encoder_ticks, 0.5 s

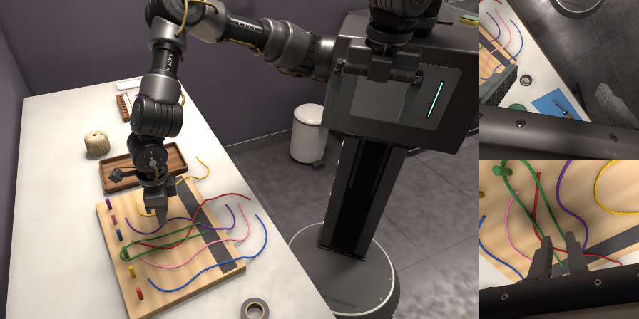R joints -52 140 16 95 -41 25 15, 521 -479 95, 0 0 -100, -85 -53 0, 19. L joints 164 -13 -129 92 -12 67 -139, 380 -77 409, 0 0 -100, 0 100 0, 110. Torso joints 729. Camera 969 -102 743, -71 -27 -64, -36 93 0
1457,3639,2224,3127,1585,2330,2217,19,3912,1901,581,3099,1910,2811,465,110,729

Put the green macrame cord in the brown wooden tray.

1433,3637,2240,3115,1586,2318,2078,19,3912,1901,581,3099,1910,2811,465,110,728
